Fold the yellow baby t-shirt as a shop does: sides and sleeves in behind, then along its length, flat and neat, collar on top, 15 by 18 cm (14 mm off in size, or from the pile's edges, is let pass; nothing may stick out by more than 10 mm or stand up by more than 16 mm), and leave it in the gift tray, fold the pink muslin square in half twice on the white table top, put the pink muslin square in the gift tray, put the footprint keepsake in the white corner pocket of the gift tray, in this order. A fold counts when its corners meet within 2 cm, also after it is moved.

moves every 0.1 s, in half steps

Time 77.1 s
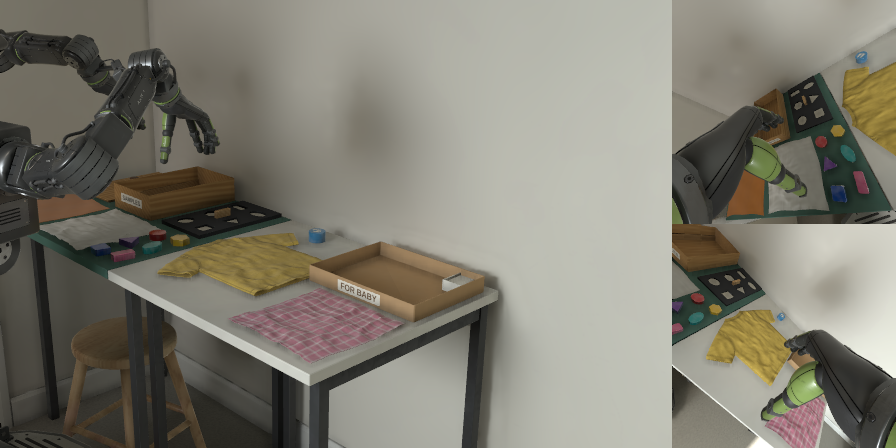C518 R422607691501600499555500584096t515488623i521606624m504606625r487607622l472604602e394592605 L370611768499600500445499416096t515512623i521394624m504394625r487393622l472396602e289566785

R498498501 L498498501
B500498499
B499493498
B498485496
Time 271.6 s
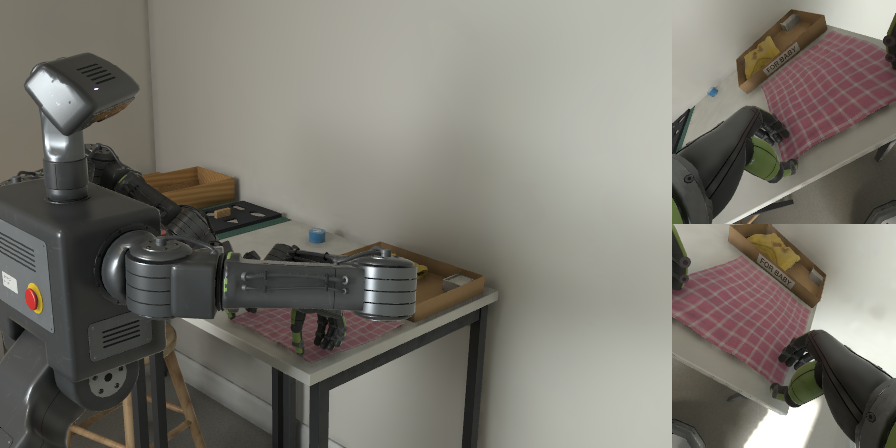C518 R493681616496600504568500574036t515521624i521572625m504572625r487573621l472575609e521617534 L455681655504600496427500432036t515478624i521427625m504428625r488427621l473425609e374614685

R498512501 L500514500
R498510501 L497512499
R497508499 L497510499
R499506498 L499506498
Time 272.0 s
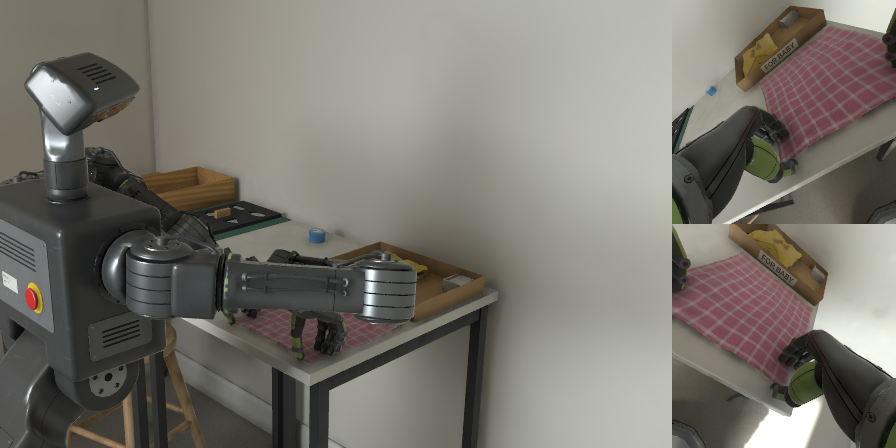C518 R493684616496600504568500574036t515521624i521572625m504572625r487573621l472575609e521618534 L455684655504600496427500431036t515478624i521427625m504428625r488427621l473425609e375616685

R500504500499500498500 L499504498501500502500
hold
hold
R500500500502500499500t500504500i500496500m500496501r500495500l500494500 L500502500500500500500t500495500i500504500m500504500r500505500l500505500
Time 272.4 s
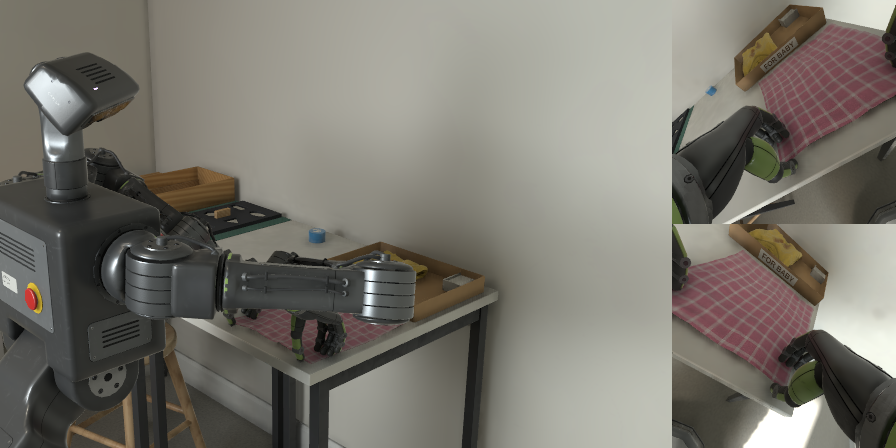C518 R493684616497600503568500574035t515521624i521572625m504571625r487573621l472575609e521619535 L455685655504600497427500431036t515478624i521427625m504428625r488427621l473425609e375616685

R501500502e499496503 L501502502501500497500
R501500502t500504500i500496500m500496500r500495500l500494500 L502502503i500504500m500504500r500505500l500505500
R502502503t500503500i500496500m500495500r500495500l501495500 L503502505t500495500i500504500m500504500r500505500l500505500
R502502503t500503500i500496500r500495500l501495500 L503502505t500495500i500504500m500504500r500505500l500505500
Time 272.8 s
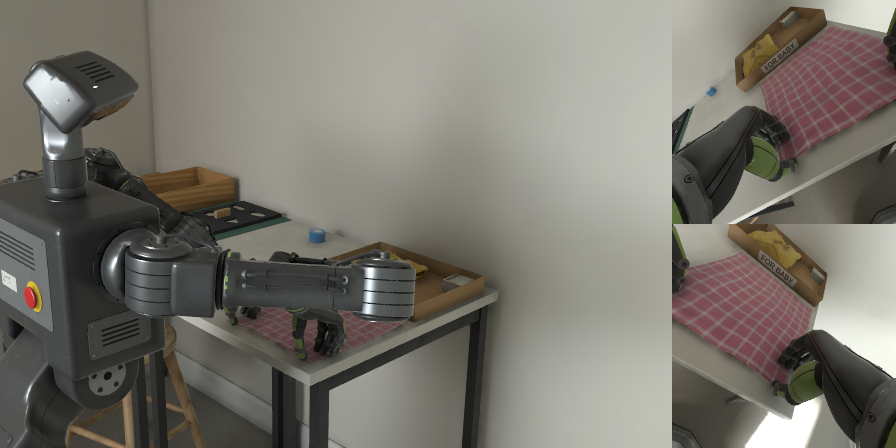C518 R494684617497600504568499574026t515526624i521567625m504566625r487566621l472568609e521618535 L455685655505600497427501431029t515476625i521432625m504433625r488434621l473432609e375616685

R502500503t500503500i500496500m500496500r500495500l500495500 L503502505i500504500m500504500r500505500l500505500
R504500502t500504500i500496500m500497501r500495500l500495500 L503502505t500493499i500504500m500504500r500505500l500505500
R504500502i500496500m500497501r500495500l500495500 L503502505i500504500m500504500r500505500l500505500
R504500502t500504500i500495500m500497501r500495500l500495500 L502502503t500494499i500504500m500504500r500505500l500505500
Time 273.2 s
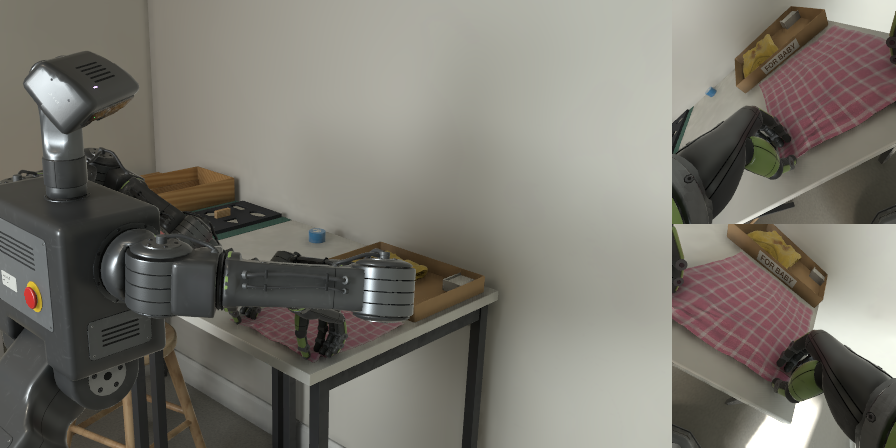C518 R494685618497600504567499574017t515529624i521562625m504561624r487561622l472562609e520618535 L456685656505600497427501432020t515472625i521437625m504437625r488439622l472437609e375616684

R502500503t500504500i500495500m500497501r500495500l500495500 L502502503t500495500i500504500m500504500r500505500l500505500
R501500502t500504500i500495500m500497501r500495500l500495500 L504502502i500504500m500504500r500505500l500505500
R501500502t500504500i500495500m500497501r500495500l500495500 L502502503t500496500i500504500m500504500r500505500l500505500
R504500502t499504500i500495500m500496501r500495500l500495500 L503502505t500494499i500504500m500504500r500505500l500506500
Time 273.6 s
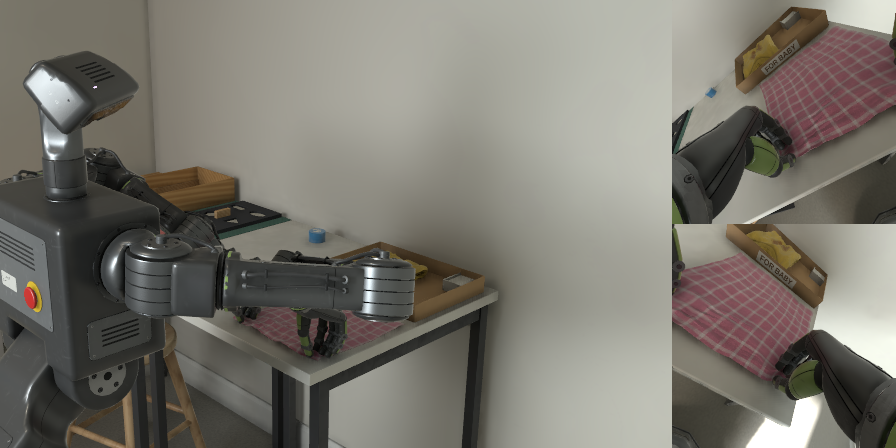C518 R495684619497600504567499574006t516534624i521556626m504555625r487554622l472555609e520618536 L457685657505600497427501432012t515469625i521442625m504443625r488446622l472445609e376616684

R504500502t499504500i500495500m500496501r500495500l500495500 L503502505t500493499i500505500m500504500r500505500l500506500
R501500502t500505500i500494499m500496500r500495500l500496500 Lt500494500i500505500m500504500r500505500
Rt500505500i500494499m500496500 Lt500496500i500505500m500504501l501503500
Rt500507500m500495500 Lt499495500i500505499m500504500
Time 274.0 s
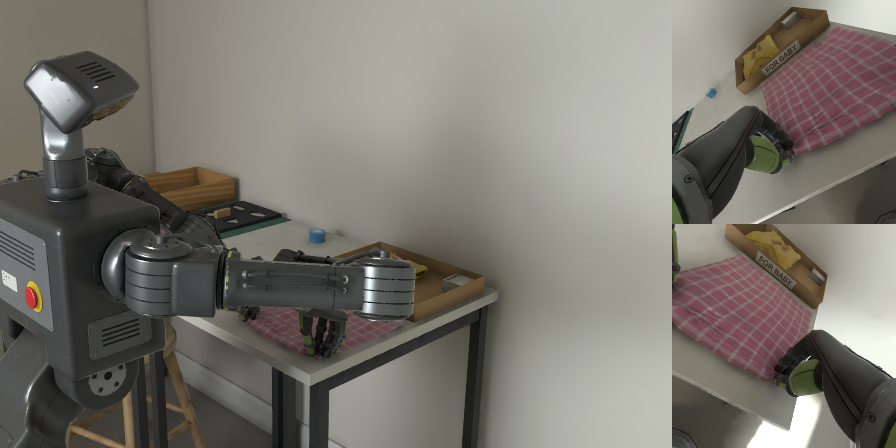C518 R496684620497600504568499574000t515536625i521551626m504551625r487548622l472550609e520618536 L458685658505600497427502431001t516463625i521447626m504447625r488452622l472450610e376616684

Rt500506498i499497499m500499499 Lt499494500i500506499m500505500
Rt501516495i499492497m500496498 Lt499496500i500504499m500503500
Rt502524491i498487495m500493497 Lt500489496i499507498m500504498
Rt503527489i498486494m500492497 Lt501479493i498512496m500507497
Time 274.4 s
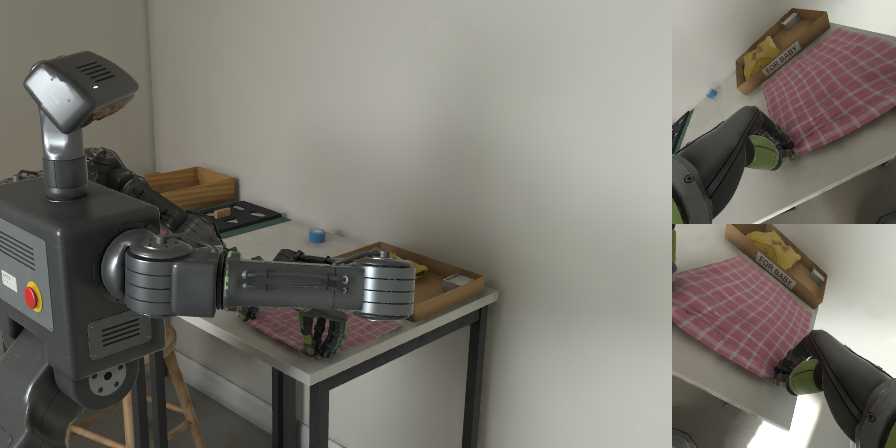C518 R496684620497600504567499574000t515536626i521550625m504550625r487547622l472549609e520618536 L458684658505600497427502432000t516463626i522449626m504449626r488453622l473451610e376616684

Rt503527489 Lt502474489i498514494m500508496
hold
Lt502475490i499515494
hold
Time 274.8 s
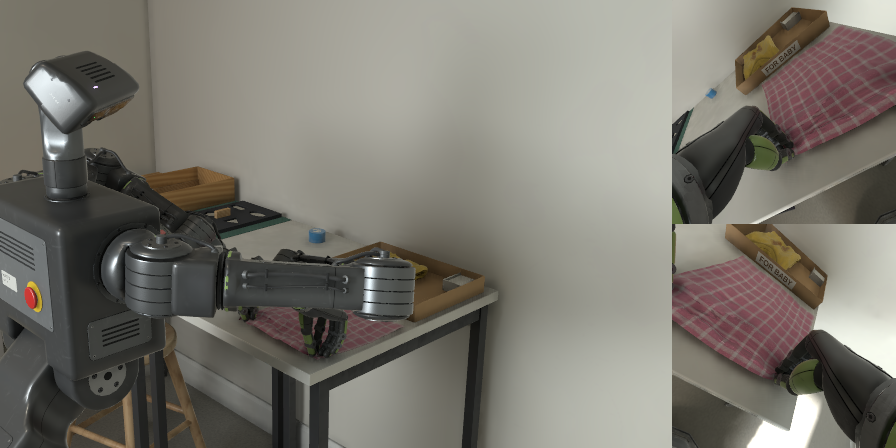C518 R496684620497600504567499574000t514536625i519550625m503549625r487547622l472549609e520618536 L458685658505600497427502432000t516461625i521448626m503453624r488453622l473451610e376616684

hold
Lm501505498
Li496514494
R498498497 L497498499t502476490
R498494497 L497494499
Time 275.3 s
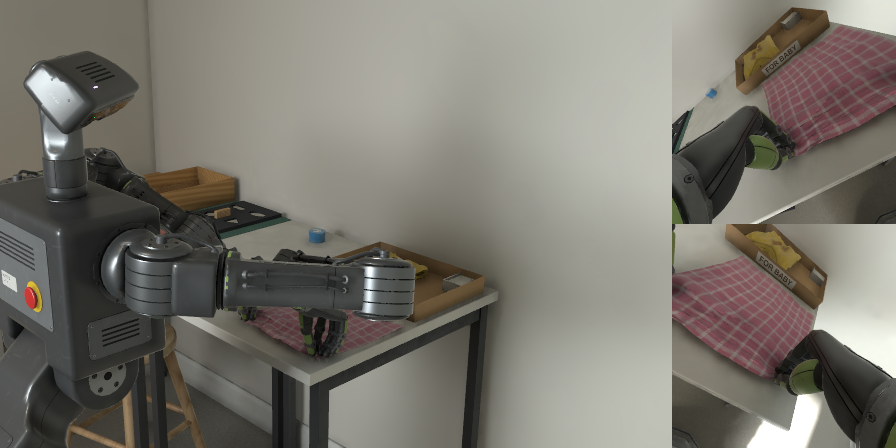C518 R496684620497600504568499574000t514536625i519550625m503549625r487547622l472549609e520618536 L458685658505600497427501431000t516458624i523453625m504453625r488453622l473451610e376616684

R498490497 L496490498
R498486497 L496488498t502480491
R497486495 L496486498
R497486495 L495486496499500503500
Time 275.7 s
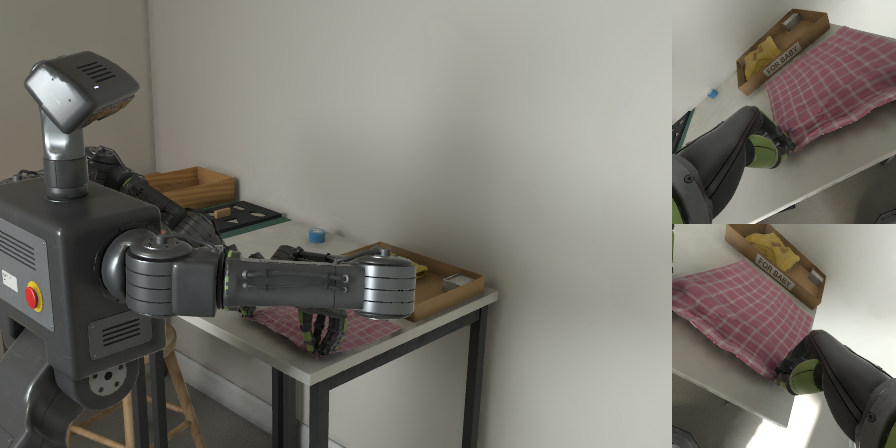C518 R495682619497600504568499574000t514536625i519550625m503549625r487547622l472549609e521617535 L457683657505600497427501431000t515455623i524453625m503452625r488453622l473451610e375615685

R495486496498500501500 L494486494
R494486494497500502500 L494486494497500502500
R492486495496500505500 L494486494495500503500
R492486495 L493488493498500504500
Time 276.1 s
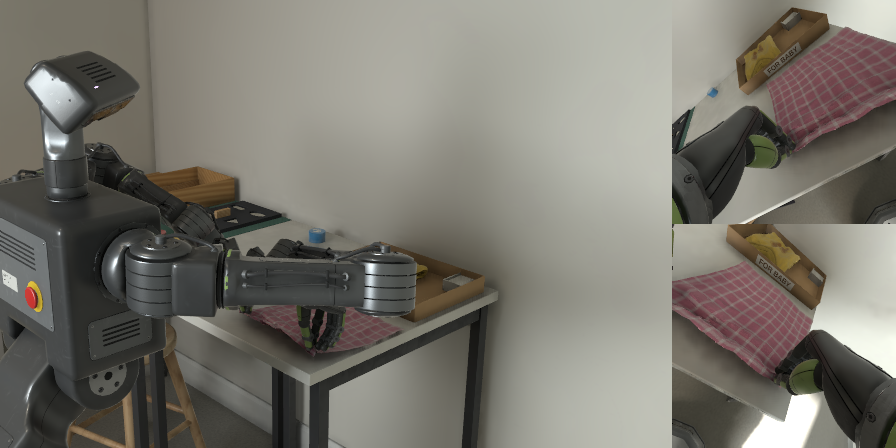C518 R494680618495600502568502574000t514536625i519550625m503549625r487547622l472549609e521615535 L456680656503600495427498431000t515455623i524453625m503452625r488453622l473451610e375613685

R493488493497500502500 L493490493498500504500
R493492493497500502500 L493490493
R494492494497500502500 L494492494498500501500
R494494494 L495494496498500501500
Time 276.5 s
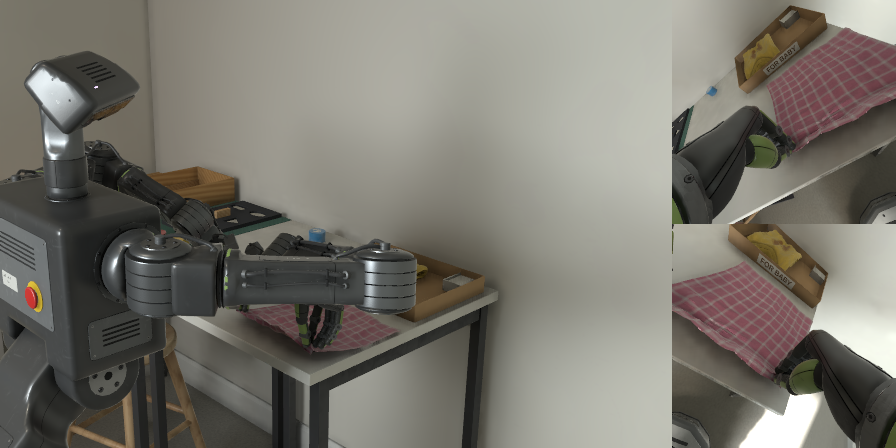C518 R493678617493600500568504573000t514536625i519550625m503549625r487547622l472549609e521614535 L455679655501600493427496431000t515455623i524453625m503452625r488453622l473451610e375612685

hold
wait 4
R500498500
hold
hold
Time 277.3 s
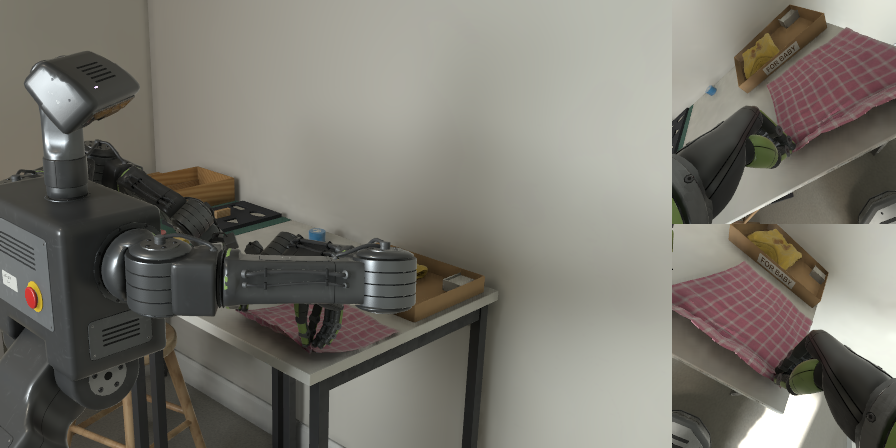C518 R493678616493600499568505573000t514536625i519550625m503549625r487547622l472549609e521614535 L455678655500600493427495431000t515455623i524453625m503452625r488453622l473451610e374612685

R496494498 L495494496
R494488494499500503500e502488499 L493488493499500503500
R493484493 L493484493
R492484491498500501500 L495482491498500501500
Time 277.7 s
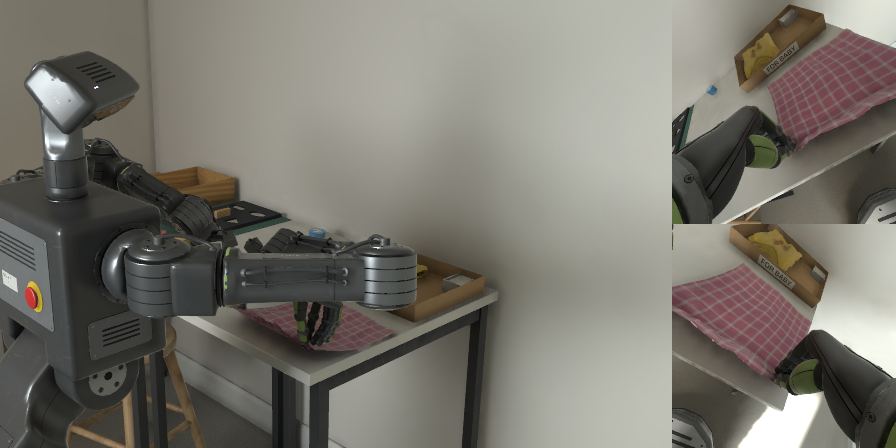C518 R492676616492600499568506573000t514536625i519550625m503549625r487547622l472549609e521612534 L454676654499600492427494432000t515455623i524453625m503452625r488453622l473451610e374611685

R495482491497500502500 L494480494497500502500
R497478495 L495480496e497480499
R498478497498500501500 L498478497499500503500e500480500
R499478498498500501500 L498478497499500503500e502488499
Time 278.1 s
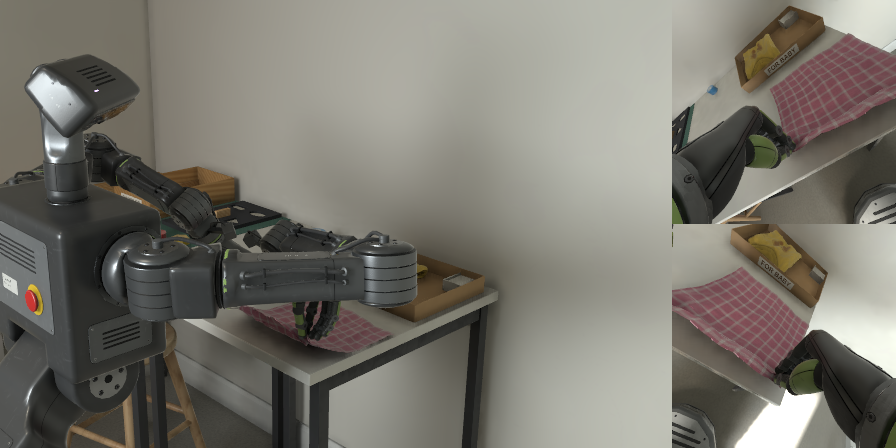C518 R491672614491600497568508573000t514537625i519550625m503549625r487547622l472549609e521611534 L453672653498600491428492432000t515455623i524453625m503452625r488453622l473451610e374608685

R500476500498500501500 L502476499498500501500e502488499
R500478500 L504478502498500501500
R504478502498500501500 L502480503
R504482502 L502482503
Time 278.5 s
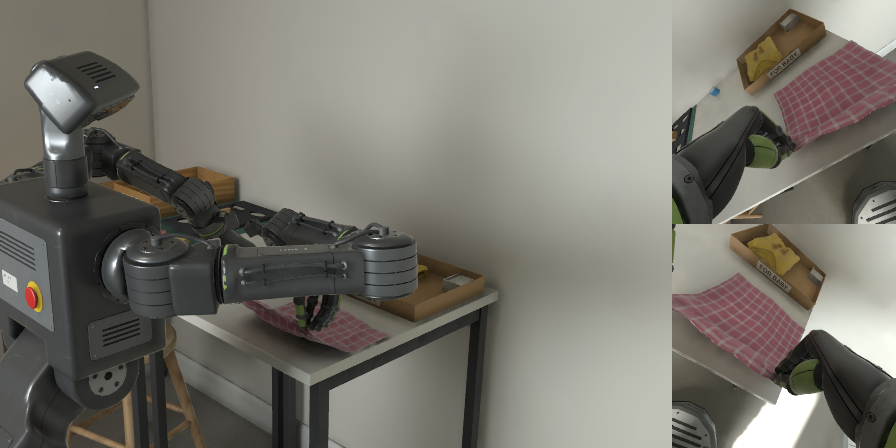C518 R492668615490599496568510573000t514537625i519550625m503549625r487547622l472549609e521607534 L454668653497599490428490432000t515455623i524453625m503452625r488453622l473451610e374605684

R504484502 L505482504498500501500
R504486502 L505486504
L501492502
hold
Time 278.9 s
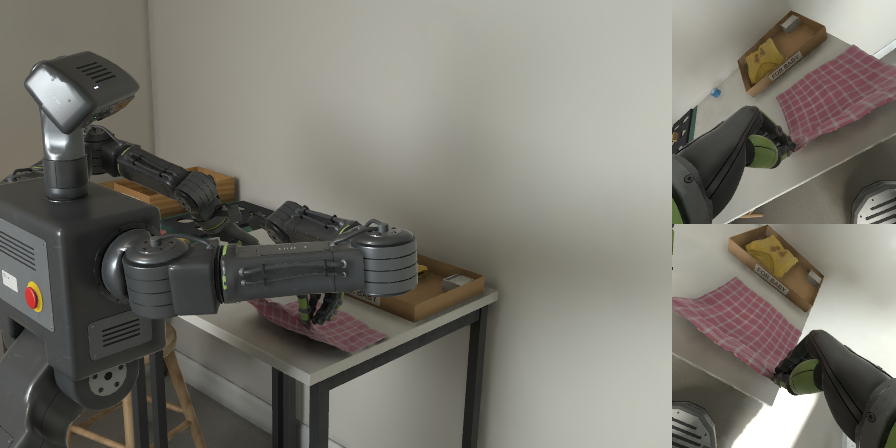C518 R493665615490599496568510573000t514537625i519550625m503549625r487547622l472549609e521606533 L455665654496599489428489432000t515455623i524453625m503452625r488453622l473451610e374604684

hold
hold
R501492502 L503494501
R505488504498500501500 L508490505
R510484505 L510488508
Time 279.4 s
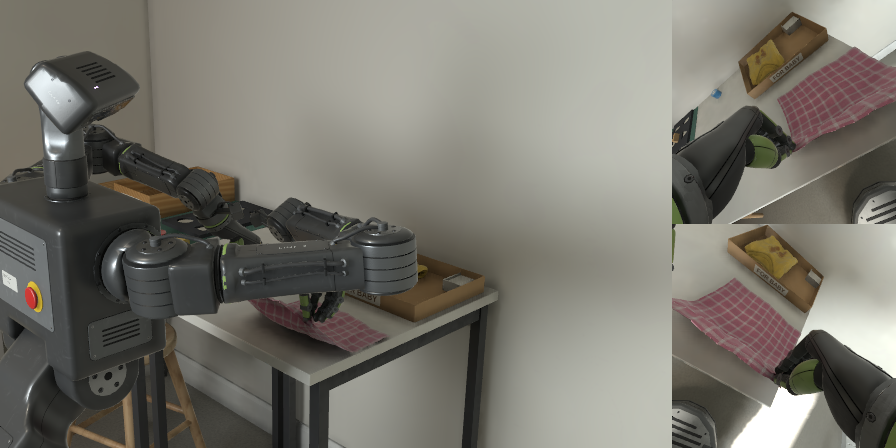C518 R494664616489599495568511573000t514537625i519550625m503549625r487547622l472549609e521606534 L456664655496599489428489432000t515455623i524453625m503452625r488453622l473451610e374604684

R510484505 L511486507500502500500
R510486505 L512486509
R513486506501502502500 L515486509498500501500
R515488509499502503500 L515488509
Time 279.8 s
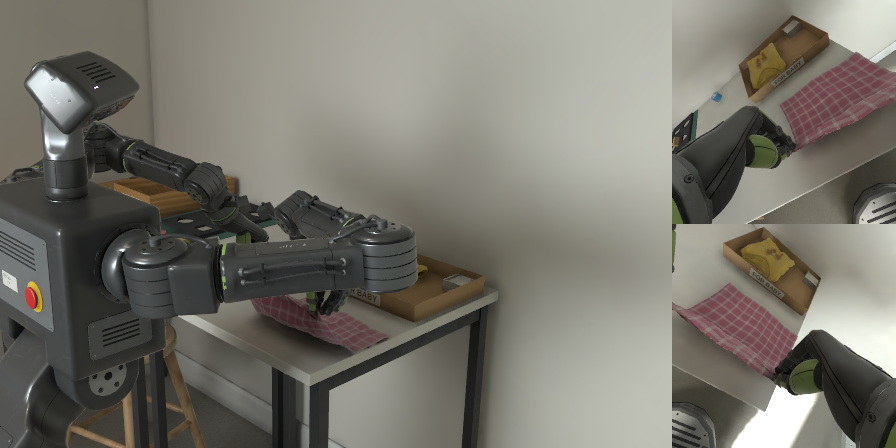C518 R497661618488599495568512572000t514537625i519550625m503549625r487547622l472549609e520605533 L459662657495599488427488432000t515455623i524453625m503452625r488453622l473451610e376603684

R516490511 L516490511500502500500
R517492513 L517492513
R517492513500502500500 L518492514498500501500
R520494513498502501500e498490508 L521492515499500503500
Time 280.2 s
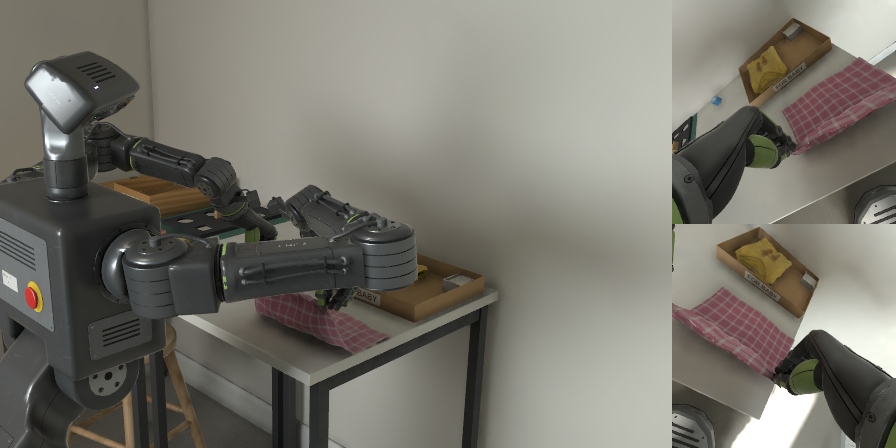C518 R501660621487599495569513572000t514537625i519550625m503548625r487547622l472549609e520604534 L464660660494599487427487433000t515455623i524453625m503452625r488453622l473451610e378602683

R523494514 L523494514e514490496
R521496515 L523494514500502500500
R520498513498502501500 L522494517
R520504513 L522500517498502501500
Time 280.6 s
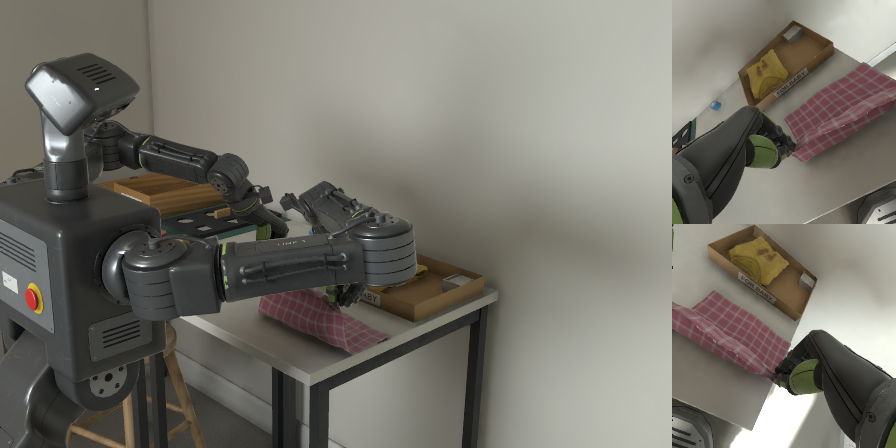C518 R506659624486599493569514571000t514537625i519550625m503548625r487547622l472549609e520603536 L469660664493599487426486434000t515455623i524453625m503452625r488453622l473451610e381601682

R519508516 L522504517
R519512516498500501500 L521508515498500501500
R520516513499502503500 L519512516498500501500
R518518514499502503500 L518518514499502503500
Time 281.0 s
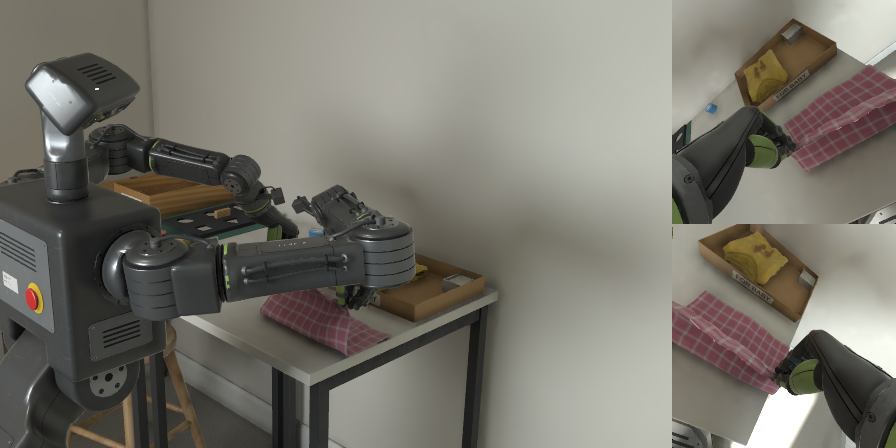C518 R510662627485599492569516570000t514537625i519550625m503548625r487547622l472549609e520605539 L473662667492599486426485434000t515455623i524453625m503452625r488453622l473451610e385603682

R517518513 L520520513499502503500
R517518513498500501500 L518518514
R517516513 L518518514498500501500
R515516512500502500500 L517518516
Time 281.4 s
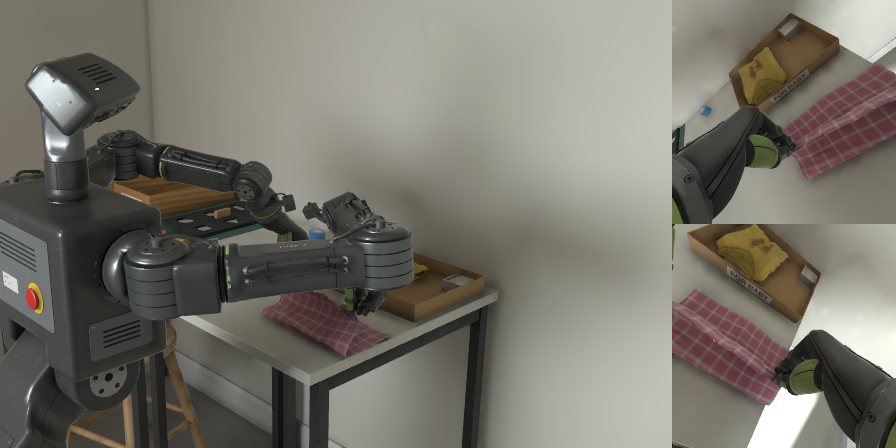C518 R515667630484598491569518570000t514537625i519550625m503548625r487547622l472549609e520608542 L478667670490598484426482435000t515455623i524453625m503452625r488453622l473451610e389606681

R515518512500502500500 L517518513
R515518512 L515518512
R514516510 L514518510500500500500
R514516510498500501500 L514516510
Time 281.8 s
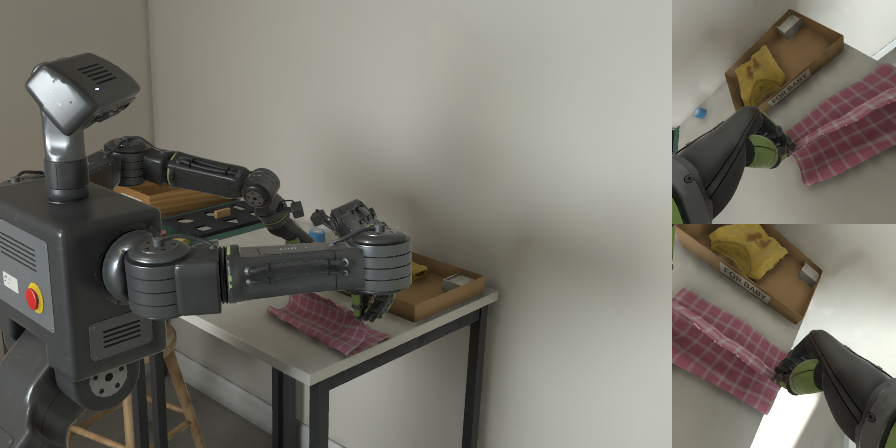C518 R518671633484598491570518569000t514537625i519550625m503548625r487547622l472549609e519610544 L482671673490598484426482436000t515455623i524453625m503452625r488453622l473451610e392609680

R512516511 L514518510500502500500
R509516511 L512516511
R511514510500502500500e497502514 L511514510498500501500
R512514509 L511514510
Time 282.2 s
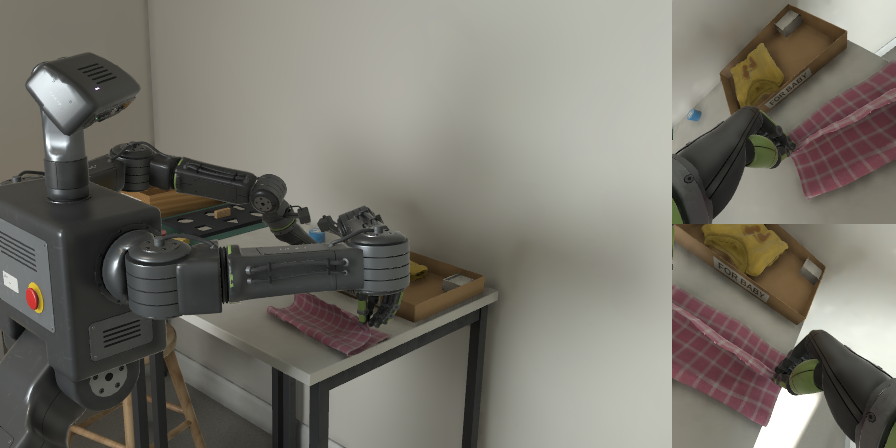C518 R521675636483598490570519569000t514537625i519550625m503548625r487547622l472549609e519612547 L485675676489598483425481436000t515455623i524453625m503452625r488453622l473451610e395611679

R510512508500500500500 L511514510
R507514507498500501500 L510512508500500500500
R507510507 L509510506
R506508506 L506510506
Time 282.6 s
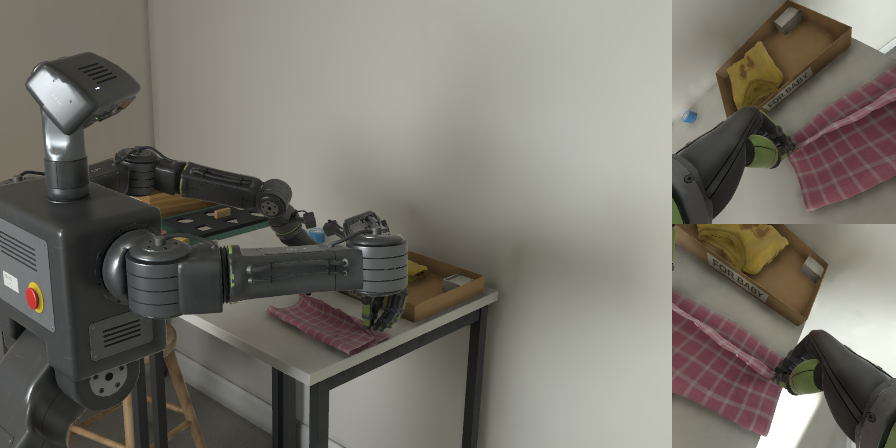C518 R523678637482598489570520568000t514537625i519550625m503548625r487547622l472549609e518613549 L487678678489598483425480436000t515455623i524453625m503452625r488453622l473451610e398613678

R506506506500500500500 L504508507498500501500
R502504503 L502504503
hold
hold
hold
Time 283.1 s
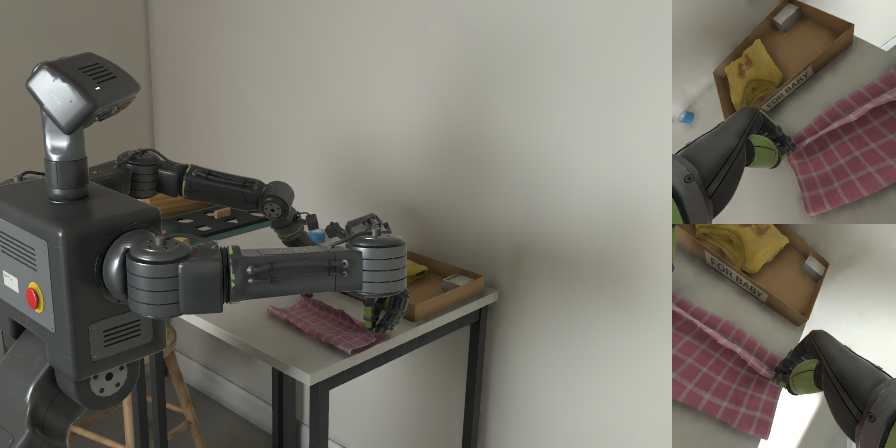C518 R524679638482598489570520569000t514537625i519550625m503548625r487547622l472549609e518614550 L488680678488598482426479437000t515455623i524453625m503452625r488453622l473451610e399615677

hold
R496492498 L494492494502500499500e503490501
R494488494 L490486492
R493486493502500499500 L486482490502500499500
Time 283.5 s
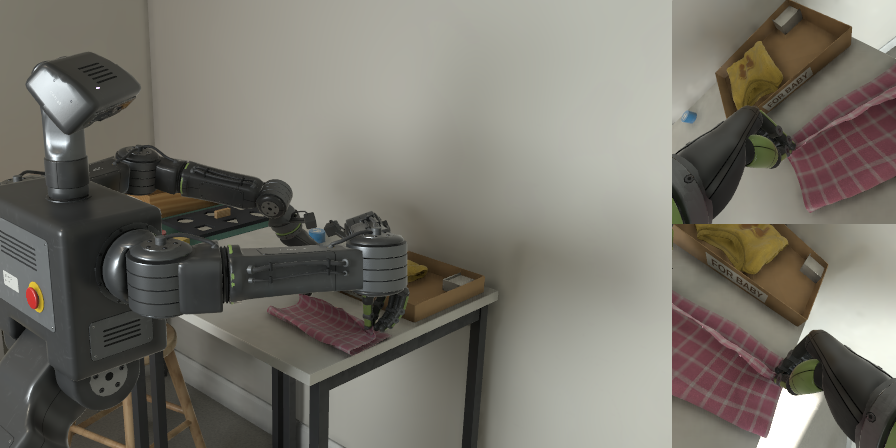C518 R524678638482598489570520568000t514537625i519550625m503548625r487547622l472549609e518613550 L487678677488598483425480436000t514455623i524453625m503452625r488453622l473451610e398613677

R491488494502498499500 L485482488
R491488494502498499500 L485480488502498499500
R490486492501498497500 L487482487
R489486490 L485484483501498497500
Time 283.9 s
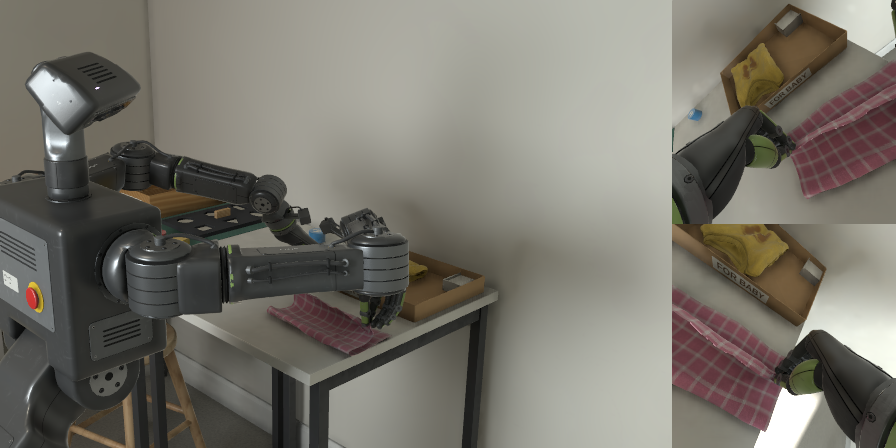C518 R522676636484598490569518570000t514537625i519550625m503548625r487547622l472549609e519612548 L484675674489598484426481435000t514455623i524453625m503452625r488453622l473451610e396611679

R489486490502500499500 L482482483
R487486487502500499500 L481482484502500499500
R486484485502500499500 L480484479502500499500
R484484482502500499500 L479486478502498499500
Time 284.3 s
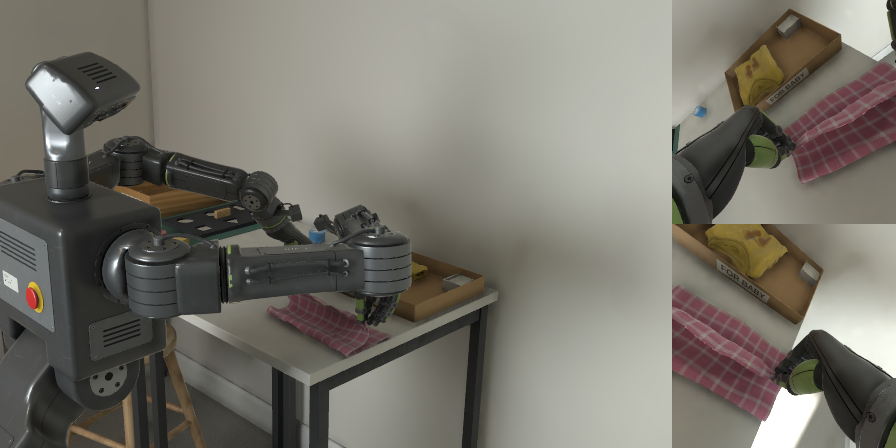C518 R519673633484598492570517570000t514537625i519550625m503548625r487547622l472549609e519611545 L480671671491598485426483435000t514455623i524453625m503452625r488453622l473451610e392609680

R481486481 L478486476
R483488484501500497500 L480488479
R488490489 L483490484500498500500e494490501
R494496494 L493496493e496490500
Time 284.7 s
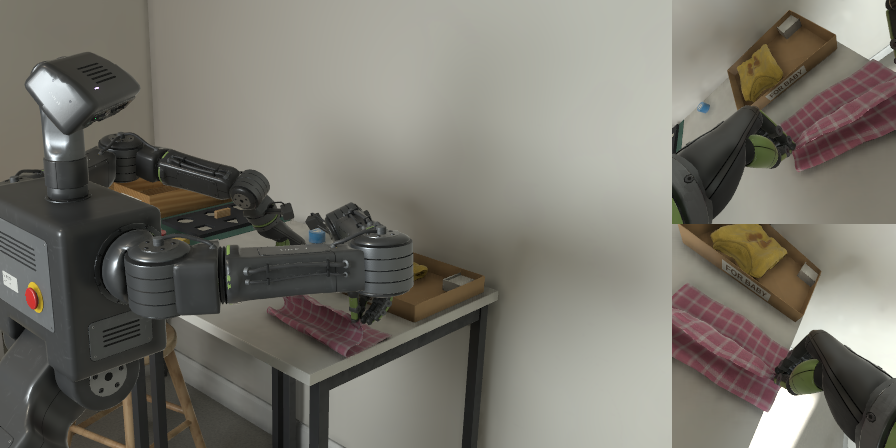C518 R517671630486599492570516570000t514537625i519550625m503548625r487547622l472549609e520610541 L477669667491599485427484434000t514455623i524453625m503452625r488453622l473451610e390607681

R500502500 L500504500
R506510506499500503500 L507514507
R511516510e498502515 L512520511
R513518513 L513522513498500501500
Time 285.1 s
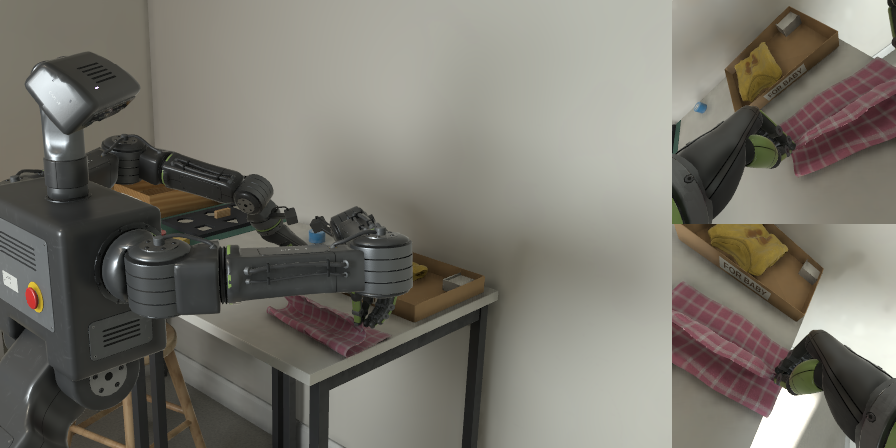C518 R519674632484598492570517570000t514537625i519550625m503548625r487547622l472549609e520611543 L479673669491598485427483434000t514455623i524453625m503452625r488453622l473451610e391608680

R512518511 L513520513
R508518509498500501500 L511520510
R508510509 L510514508500500500500
R507508507498500501500 L508512509498500501500
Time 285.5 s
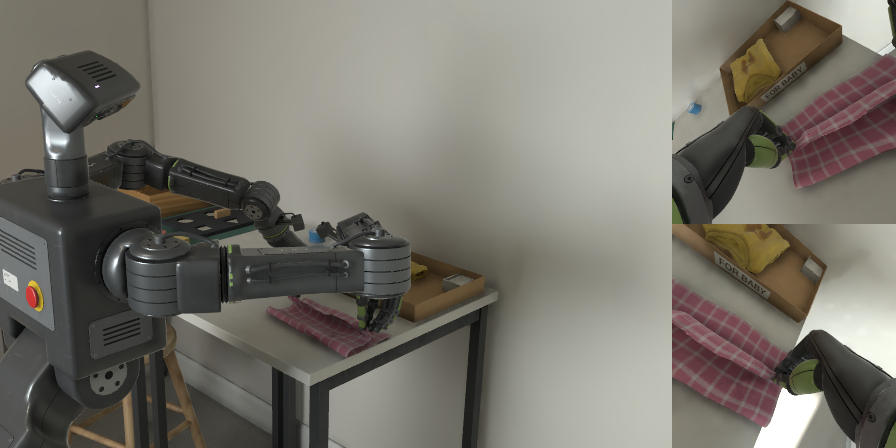C518 R521677634484598491569518570000t514537625i519550625m503548625r487547622l472549609e519613545 L481677671490598484427482434000t514455623i524453625m503452625r488453622l473451610e394610680

R507508507 L508512509
R507508507498500501500 L507510507
R506508506 L506508506498500501500
R503506505 L506508506
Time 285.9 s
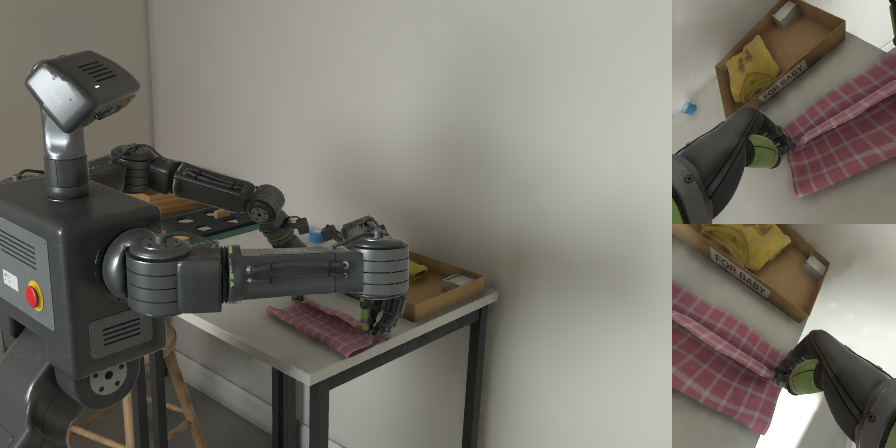C518 R523680636483598490569519570000t514537625i519550625m503548625r487547622l472549609e519614548 L484680673489598483427480434000t514455623i524453625m503452625r488453622l473451610e395612679

R505506504498500501500 L506508506
R505504504 L505506504501500502500
R503502505 L503504505
R501500502 L501502502500500500500
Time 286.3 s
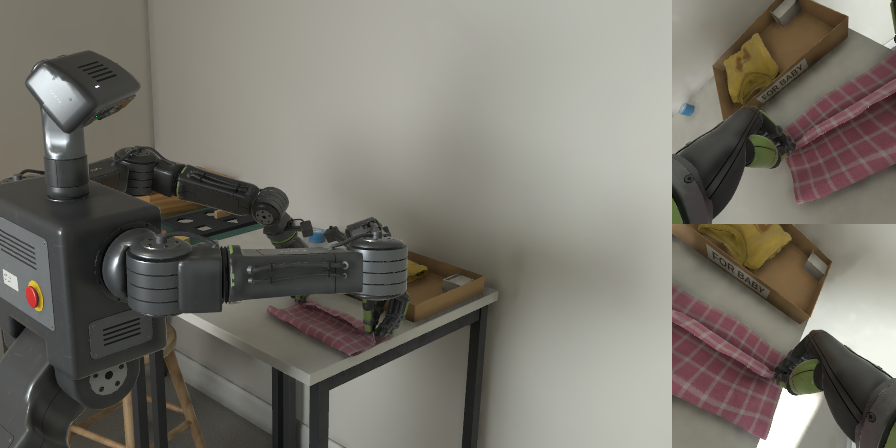C518 R524681637482598489569520570000t514537625i519550625m503548625r487547622l472549609e518615549 L485681674488598483428480434000t514455623i524453625m503452625r488453622l473451610e397613678

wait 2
R497498499
Ri500487495 Lt503482492i496511495l500499500
R497498499502500499500t502517494i501495498m501502499r500506501l499506501 L498496501502500499500t502492496i497505498m501499499r499494501l499495500
R496496498505500497500t502498498i502511501m501511499r499516501l498515501 L497496499504500495500t501511500i497488501m501488500r499484501l498486501
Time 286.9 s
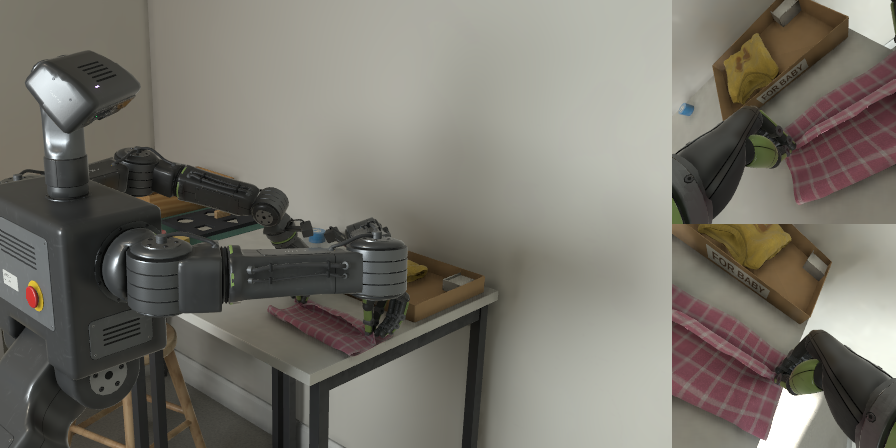C518 R524681637483598489569520570000t514537625i519550625m503549625r487548622l472551609e518615549 L485682674489598483428480434000t515455623i525453625m503452625r487452622l473450609e397613678

R497494495509500492500t501485499i502522500m500522500r499524500l500522501 L497494499508500490500t501521501i498478501m500479500r499476500l499476500
R495494496511500488500t501481500i501521500m500519500r500520500l502520499 L498492497511500488500t500526502i499479501m500481500r500481499
R494494494514500484500t500485500i500515499m500514500r501511499 L498492497512500485500i499484500m500486500r501489499l501489499
R494494494514500484500t500494500r501504499 L498494497514500484500t500508500r501495500l501495499
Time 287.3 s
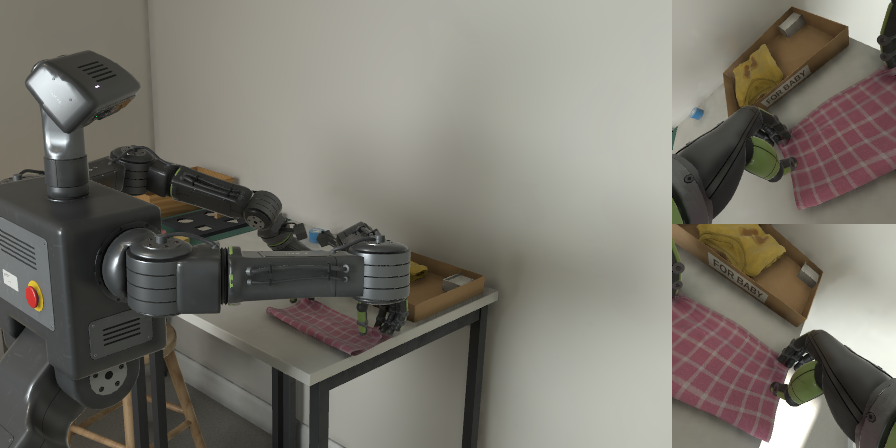C518 R523681637491600498570508571035t515521624i521572626m504571625r487573622l472574609e519615545 L485680674497600490426492433033t515478625i522430626m504430625r487428622l472427610e394613679

R494494494515502486500 L496494498514500484500t500501500
R493494497513500487500 L496494498512500485500r500499500
R495494496510500489500e502496492 L498494497508500490500
R496494498506500494500 L498496497506500494500e500500500
